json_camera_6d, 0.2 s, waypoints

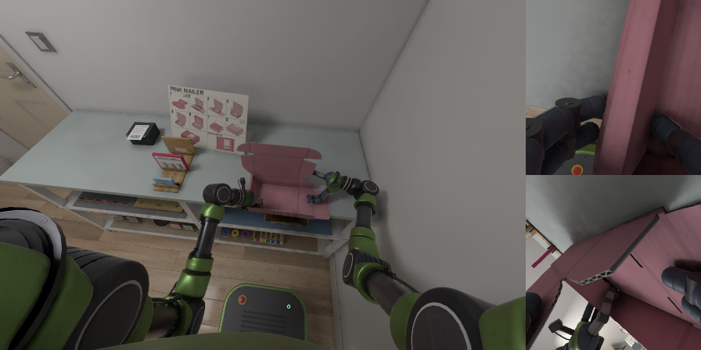R 197 57 861, -88 24 41, 34 92 20, 99, tips 0 -64 145, 12 45 147, -12 60 146. L -61 126 845, 8 29 95, 100 -5 -7, 35, tips 0 37 146, 12 -14 147, -12 -17 147. Base. Head 7 54. Camera 1586, 0 -58 -81
{"right": {"position": [0.197, 0.057, 0.861], "rotation": [0.326, -0.315, 0.891, 0.339, 0.919, 0.201], "gripper": 0.099, "thumb": [0.000, -0.064, 0.145], "index": [0.012, 0.045, 0.147], "middle": [-0.012, 0.060, 0.146]}, "left": {"position": [-0.061, 0.126, 0.845], "rotation": [-0.029, -0.955, 0.295, 0.996, -0.051, -0.068], "gripper": 0.035, "thumb": [0.000, 0.037, 0.146], "index": [0.012, -0.014, 0.147], "middle": [-0.012, -0.017, 0.147]}, "base": [0.000, 0.000, 0.000], "head": [0.121, 0.948]}

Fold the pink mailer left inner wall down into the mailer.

{"right": {"position": [0.195, 0.061, 0.866], "rotation": [0.322, -0.317, 0.892, 0.336, 0.919, 0.205], "gripper": 0.105, "thumb": [0.000, -0.062, 0.146], "index": [0.012, 0.059, 0.147], "middle": [-0.012, 0.060, 0.146]}, "left": {"position": [-0.062, 0.125, 0.846], "rotation": [-0.028, -0.958, 0.286, 0.999, -0.034, -0.015], "gripper": 0.031, "thumb": [0.000, 0.035, 0.145], "index": [0.012, -0.012, 0.146], "middle": [-0.012, -0.015, 0.146]}, "base": [0.000, 0.000, 0.000], "head": [0.118, 0.948]}
